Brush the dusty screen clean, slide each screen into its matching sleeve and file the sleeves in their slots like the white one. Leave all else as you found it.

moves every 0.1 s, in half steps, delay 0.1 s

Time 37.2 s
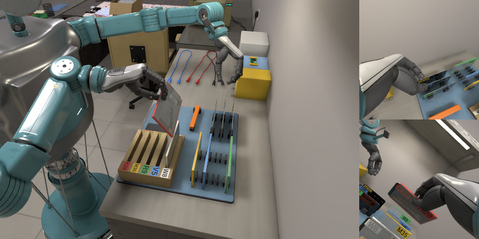C541 R487590377566575495575434493001t517541623i523557624m505556624e414598317 L541608426476579443403488523016t515470624i521440625m504439625e473586503

R480508505505508540500e523464519 L554554527473502492500t501491498i500505498m500503499
R474512506504506538500e519468517 L533566508482502493500t500499500i500499500m500499500
R460518507504504538500e515480515 L514560493490500497500m500499500
R449524511507502540500e506476506 L503542490t499503501
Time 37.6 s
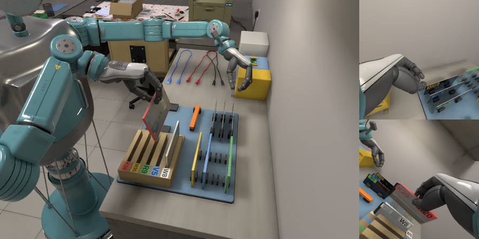C541 R481593378545589495588455487001t517541623i523557624m505556624e417593319 L549618429479571433403495525010t516466624i521441625m504439625e473595502

R441530512506500538500e496464496 L499520492
R440538510506500536500e487462487 L498508498
R460554507504500524500e483476481
R484566503503500512500e485502485
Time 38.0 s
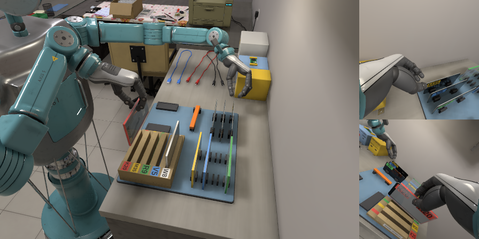C541 R469600381521598500597479485001t517541623i523557624m505556624e417587319 L550622428479570432403495525014t515468624i521439625m504439625e473598502

R496562500e489520489
R500546500e494522494
R500524502
hold
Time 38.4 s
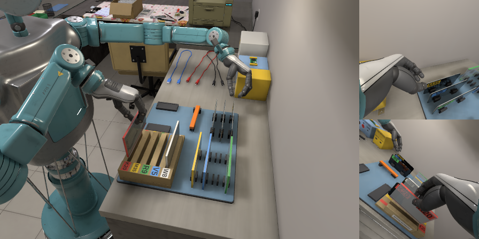C541 R467612381518598500597482485001t517541623i523557624m505556624e414589317 L550622428479571432403495525014t515468624i521439625m504439625e473598502

R500500500
hold
hold
R500502500500498500500
R502504500498498502500
